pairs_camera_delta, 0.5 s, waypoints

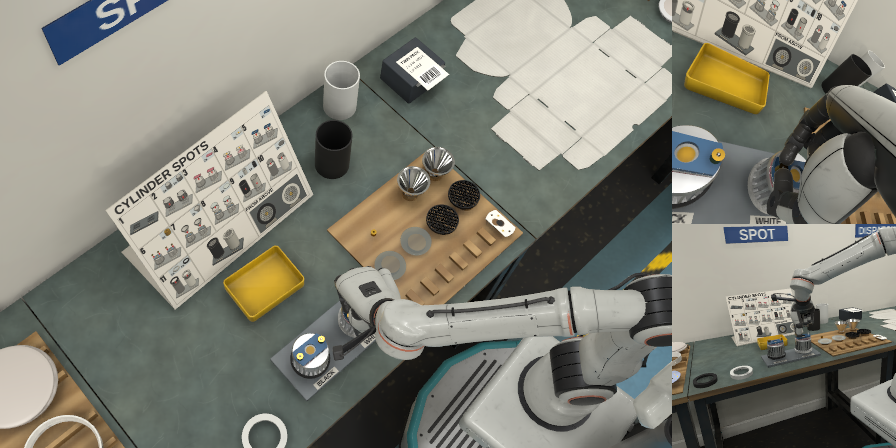R 32 191 1562, -6 45 89, -37 -84 40, 0, tips 24 52 154, 26 80 156, 9 64 89, -15 60 80, -31 60 72. Base. Camera 1566, 4 -45 -89

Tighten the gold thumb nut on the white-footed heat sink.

position x=-1 y=+2 z=+0 rotation rx=-1.8 ry=+22.8 rz=+43.5 thumb thumb_x=+3 thumb_y=+9 thumb_z=-3 index index_x=+1 index_y=-7 index_z=-3 middle middle_x=+0 middle_y=+0 middle_z=+0 ring ring_x=+0 ring_y=+1 ring_z=-1 little little_x=+1 little_y=+0 little_z=+0 | base forward=+0 left=+0 turn_left=+0.0
